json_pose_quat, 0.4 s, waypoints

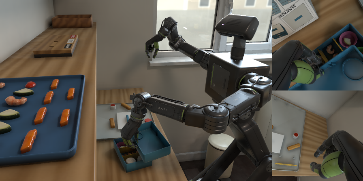R 378 -333 374, 0 1 -100, 91 -42 -1, 4, tips 15 33 124, 16 61 125, 6 44 74, -10 40 66, -21 39 59. L 579 153 105, -36 -8 -93, -92 -12 37, 0, tips 16 -40 124, 21 -52 125, 5 -53 125, -12 -52 121, -28 -51 109. Base. Camera 743 1004 740, -18 -90 -40, -98 20 0
{"right": {"position": [0.378, -0.333, 0.374], "rotation": [0.004, -0.843, -0.538, -0.002], "gripper": 0.004, "thumb": [0.015, 0.033, 0.124], "index": [0.016, 0.061, 0.125], "middle": [0.006, 0.044, 0.074], "ring": [-0.010, 0.040, 0.066], "little": [-0.021, 0.039, 0.059]}, "left": {"position": [0.579, 0.153, 0.105], "rotation": [0.151, 0.739, -0.646, -0.113], "gripper": 0.000, "thumb": [0.016, -0.040, 0.124], "index": [0.021, -0.052, 0.125], "middle": [0.005, -0.053, 0.125], "ring": [-0.012, -0.052, 0.121], "little": [-0.028, -0.051, 0.109]}, "base": [0.000, 0.000, 0.000]}

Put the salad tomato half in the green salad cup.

{"right": {"position": [0.378, -0.334, 0.374], "index": [0.015, 0.061, 0.126], "little": [-0.021, 0.038, 0.059]}, "left": {"position": [0.623, 0.134, 0.102], "rotation": [0.165, 0.734, -0.649, -0.116], "thumb": [0.019, -0.072, 0.108], "index": [0.019, -0.032, 0.115], "middle": [0.005, -0.049, 0.123], "ring": [-0.012, -0.049, 0.120]}}
